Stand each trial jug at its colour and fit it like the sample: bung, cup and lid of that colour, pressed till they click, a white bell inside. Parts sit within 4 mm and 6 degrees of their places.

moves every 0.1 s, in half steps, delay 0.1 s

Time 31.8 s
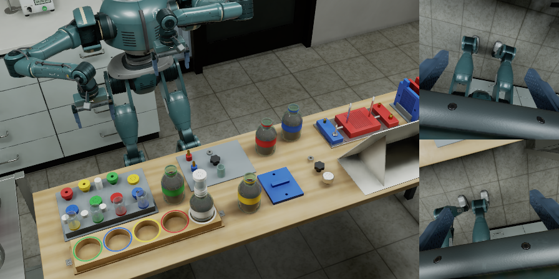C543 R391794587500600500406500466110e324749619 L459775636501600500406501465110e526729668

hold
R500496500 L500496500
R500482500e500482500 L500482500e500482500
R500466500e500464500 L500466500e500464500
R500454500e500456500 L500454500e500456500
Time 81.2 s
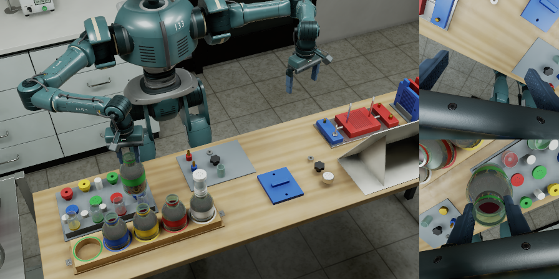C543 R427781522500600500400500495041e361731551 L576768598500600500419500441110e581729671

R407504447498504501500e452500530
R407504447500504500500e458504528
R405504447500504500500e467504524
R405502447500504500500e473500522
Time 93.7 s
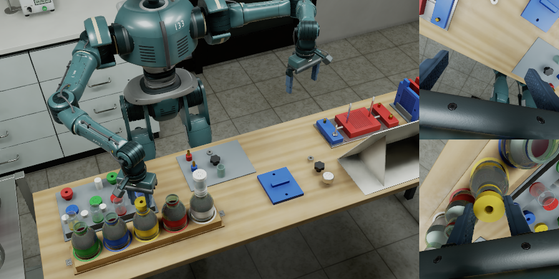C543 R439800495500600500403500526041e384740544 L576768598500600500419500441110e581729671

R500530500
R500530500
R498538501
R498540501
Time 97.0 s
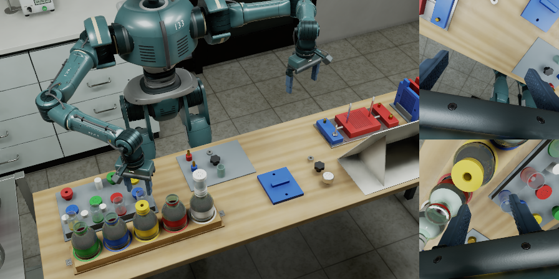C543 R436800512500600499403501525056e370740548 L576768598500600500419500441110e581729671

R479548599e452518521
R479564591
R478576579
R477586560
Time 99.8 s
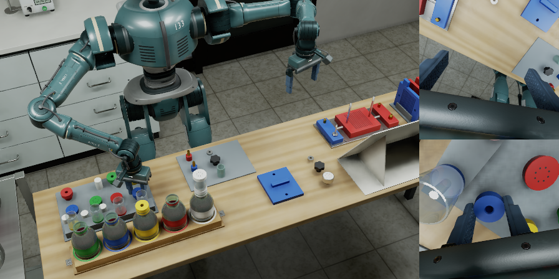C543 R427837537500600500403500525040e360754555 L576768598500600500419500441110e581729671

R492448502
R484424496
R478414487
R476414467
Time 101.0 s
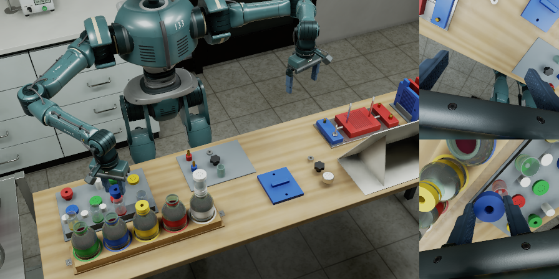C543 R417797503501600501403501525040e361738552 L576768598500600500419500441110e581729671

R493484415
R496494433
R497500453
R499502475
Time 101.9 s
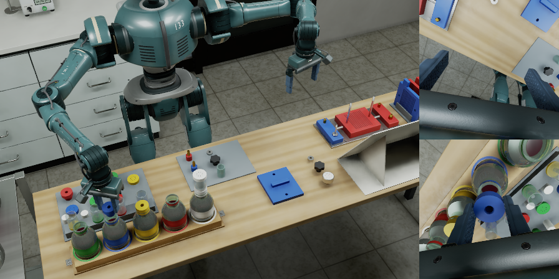C543 R416795487501600500403501525040e372738547 L576768598500600500419500441110e581729671

R498532501e500504500
R498532501e502508499
R500532500e504510499
R500534500e506516498
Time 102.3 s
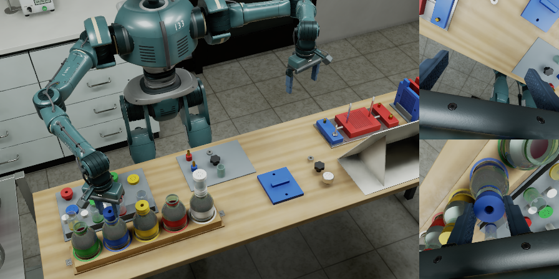C543 R415802487500600500403500526040e372740547 L576767598500600500419500441110e581729671

R500532500e506516498
R500536500
R500540500
R498538501502500501500
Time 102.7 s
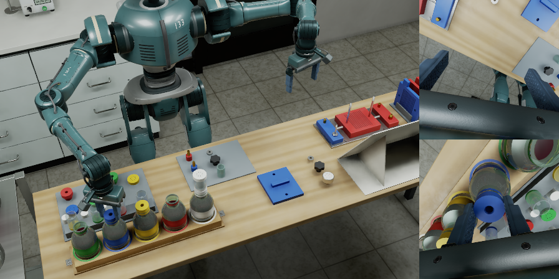C543 R415804486501600499403501526040e373741547 L576767599500600500419500441110e581729671

hold
R499534502502498501490
hold
R501532502
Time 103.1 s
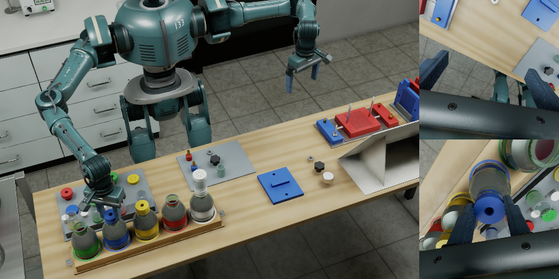C543 R415804486500600499403501526040e373741547 L576768599500600500419500441110e581729671

R501520502
R501508502
R501504502
R500504500502500499510
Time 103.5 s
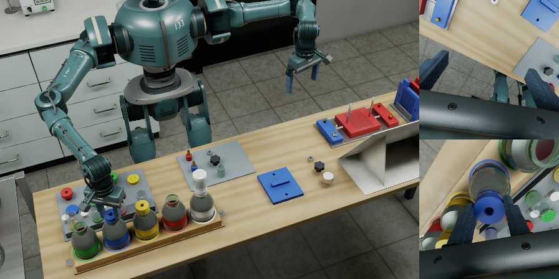C543 R415804486500600499403500526040e373741547 L576768598500600500419500441110e581729671

R500502500
hold
hold
R501498502
R500484500
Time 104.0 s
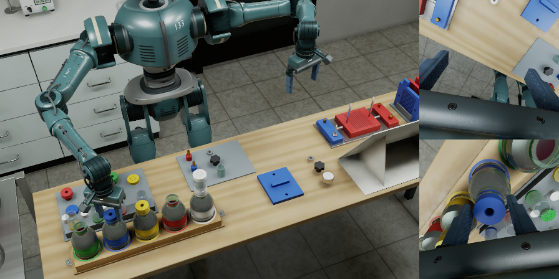C543 R415804486500600500403500526050e373741547 L576767598500600500419500441110e581729671

R500472500
R500476500
R498488501
R498496501
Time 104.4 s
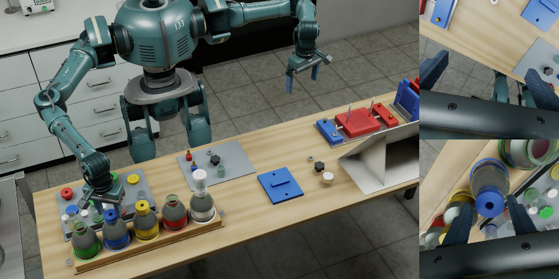C543 R416800487500600500403500526050e372740547 L576767598500600500419500441110e581729671

hold
hold
R500500500500500500475
hold
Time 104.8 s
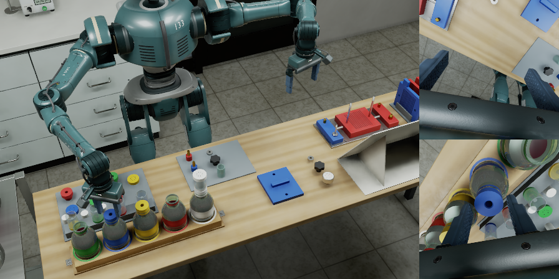C543 R415800487500600500403500526049e372739547 L576768598500600500419500441110e581729671

hold
hold
hold
hold
R500506500
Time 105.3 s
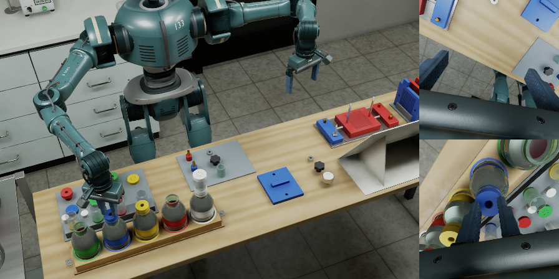C543 R415800487500600500403500526025e372739547 L576768598500600500419500441110e581729671

R500516500
R500524500
R500532500
R500544500
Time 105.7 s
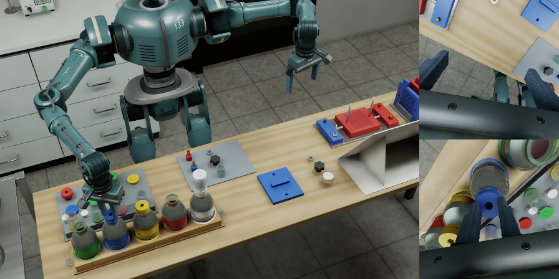C543 R415801487500600499403501526025e372740547 L576767599500600500419500441110e581729671

R500554500
R500558500
hold
hold
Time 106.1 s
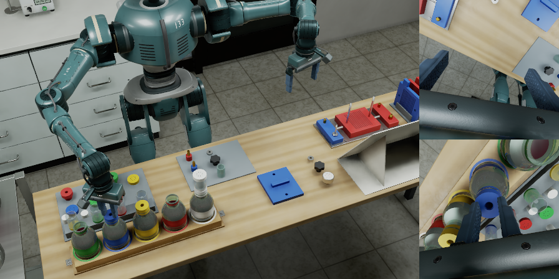C543 R415801487500600499403500526025e373741547 L576767599500600499419500441110e581729671

R500530500
R501506504
R498492521e471486508
R496480547500500500532
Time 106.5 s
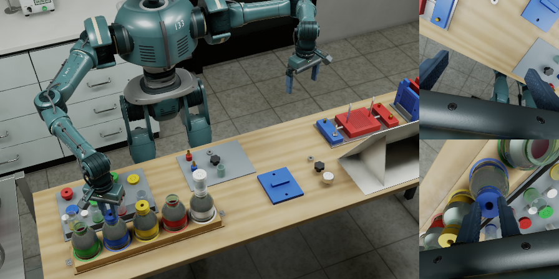C543 R415801488500600500403500526025e371739548 L576768598500600500419500441110e581729671

R493480579
R488490599
R484506608
R484518608
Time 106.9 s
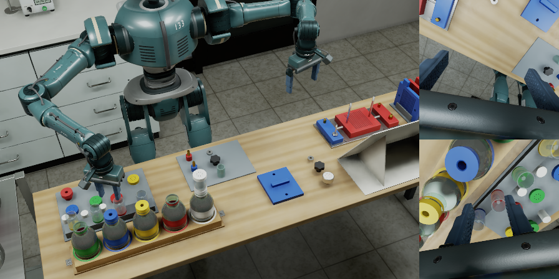C543 R413799508500600500403500526053e355738555 L576767598500600500419500441110e581729671

R481534605500500500500
R479550597e447508541
R477564589e458506536
R478570585
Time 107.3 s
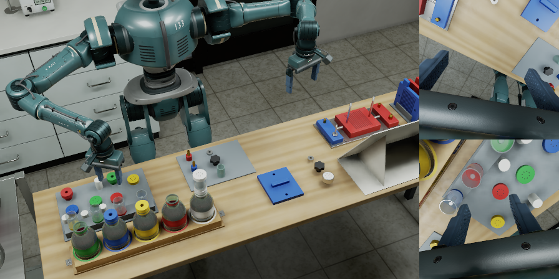C543 R409809529499600499403500526057e344740564 L576767598500600500419500441110e581729671

R477572583
R477572581
R477568581
R480562578
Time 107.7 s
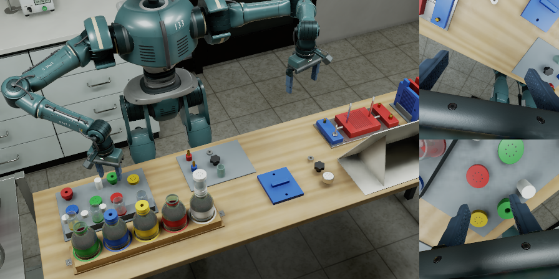C543 R404822545499600500403500526057e339743569 L576768598500600500419500441110e581729671

R484550562
R489534542
R496518522
hold
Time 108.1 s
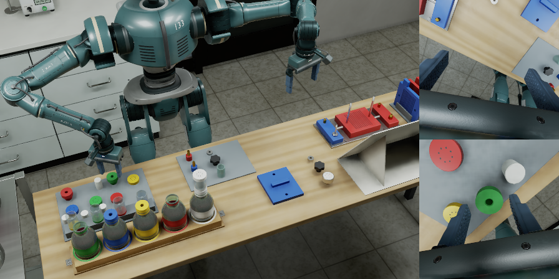C543 R401832557499600500403500526057e336746574 L576768598500600500419500441110e581729671

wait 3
R499500498
R498500499
R498500499
hold
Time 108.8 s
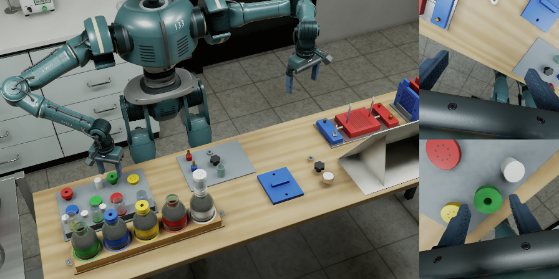C543 R401832557499600500403499526057e336746574 L576768598500600500419500441110e581729671

hold
R501510498
R503520495499500498500
R501524498
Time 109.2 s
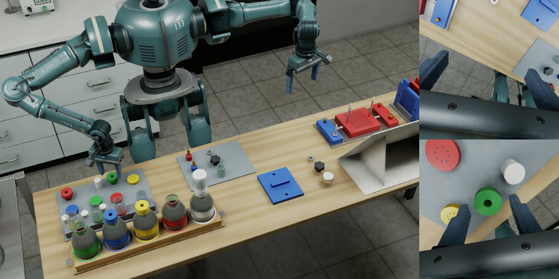C543 R401834557500600500403500526057e336747573 L576768598500600500419500441110e581729671

R499520498
R500512500
hold
hold
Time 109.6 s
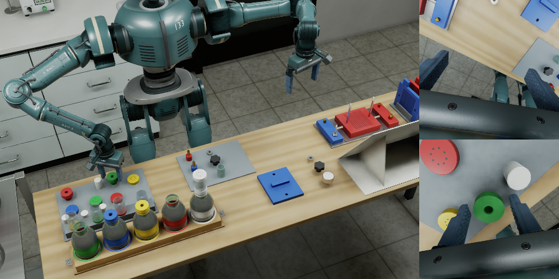C543 R401837557500600500403500526057e337748573 L576768598500600500419500441110e581729671

R500500500500500500476
hold
hold
hold
hold
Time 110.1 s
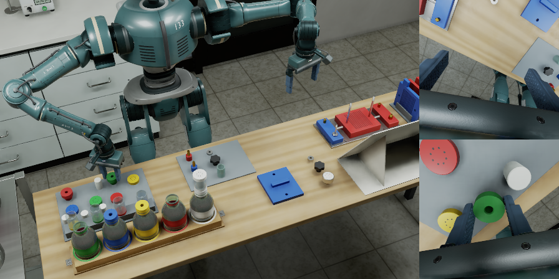C543 R401837557500600500403500526041e337748573 L576768598500600500419500441110e581729671

hold
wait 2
R501470498
R504440491
R505422472
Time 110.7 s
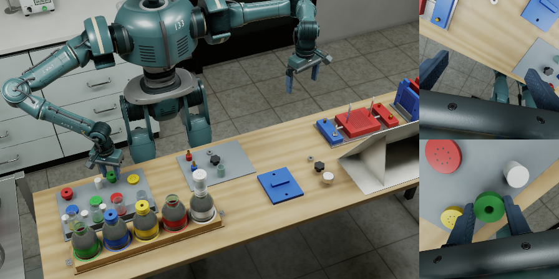C543 R402830556500600499403500526041e336746574 L576768598500600500419500441110e581729671

R507418448
R501424427e508472485
R493438413
R487446406
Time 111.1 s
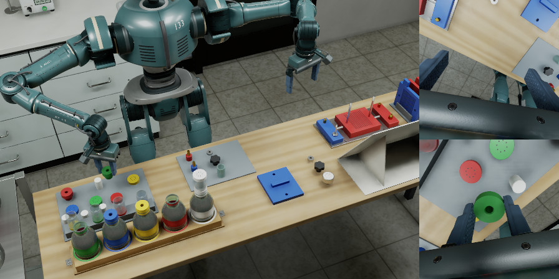C543 R402814541500600500403500526041e336740572 L576768598500600500419500441110e581729671

R484452403
R483454401
R483456399501500502500
R485460398
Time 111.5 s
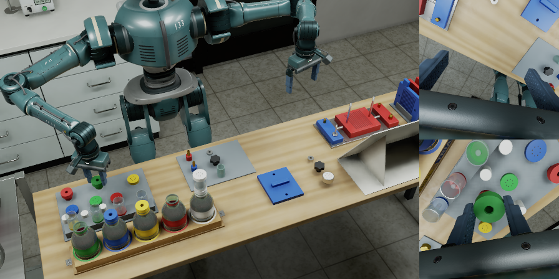C543 R398804519500600501403500526041e341738566 L576768598500600500419500441110e581729671

R487462398
R488468397
R488474395e555490458
R488482395e563490458
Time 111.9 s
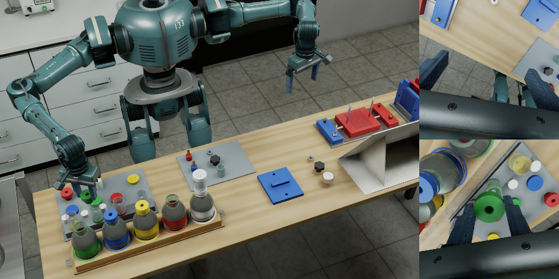C543 R395797500500600501403500525041e348738560 L576768598500600500419500441110e581729671

R487486400e575496455
R490494420e569500464
R492502446e551500476
R494504471
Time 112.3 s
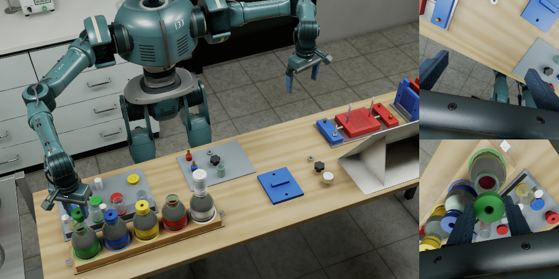C543 R393795481500600501403500526041e364737550 L576768598500600500419500441110e581728671

hold
hold
hold
hold
hold
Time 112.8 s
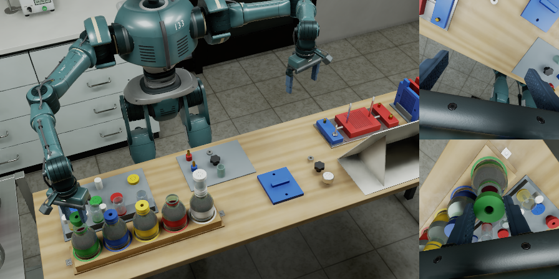C543 R392795479500600500403500526041e367737549 L576768598500600500419500441110e581729671

hold
R499500502
hold
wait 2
R502512499
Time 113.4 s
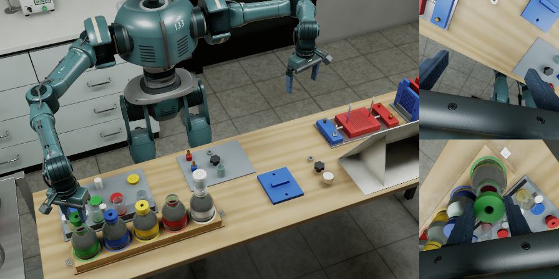C543 R392795479500600500403500526041e367737549 L576768598500600500419500441110e581729671

R501524498
R499530498
R499530498
R500530500
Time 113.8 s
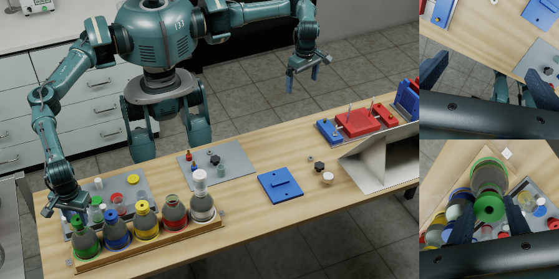C543 R392800479500600500403500526041e368739549 L576768598500600500419500441110e581729671

R500526500
R500516500
hold
hold
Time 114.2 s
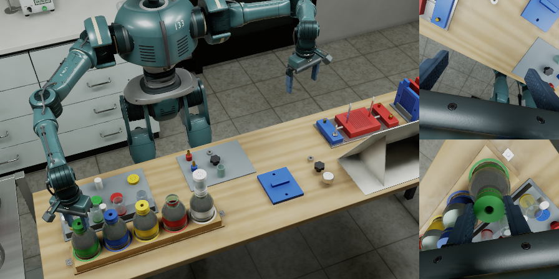C543 R392804479500600499403500526041e368741549 L576767598500600500419500441110e581729671

R500506500502500499510
R500502500502500499508
hold
R500496500
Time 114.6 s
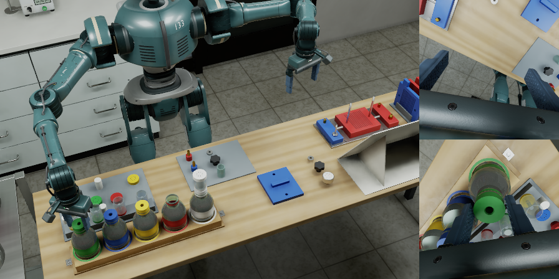C543 R392804478500600500403500526049e368741549 L576768598500600500419500441110e581729671

R501484502
R501474502
R498478501
R498488501
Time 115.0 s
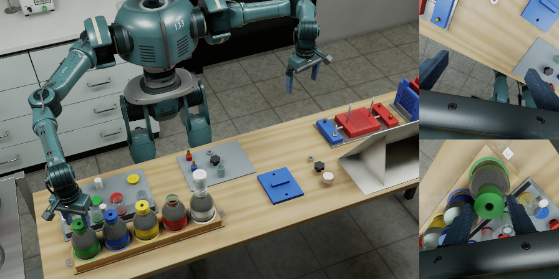C543 R393800479500600500403500526049e367739549 L576768598500600500419500441110e581729671

R500496500
hold
R500500500500500500475
R500500500
